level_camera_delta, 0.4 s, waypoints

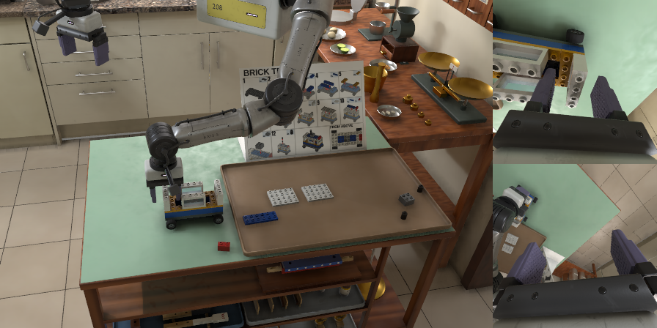R -375 521 1100, 0 100 0, -88 0 47, 94. L -186 867 983, -1 100 0, -98 -1 -20, 52. Base. Camera 958, 2 61 79, 100 -4 0

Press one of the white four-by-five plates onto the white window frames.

L506465502500504500500 B500500500
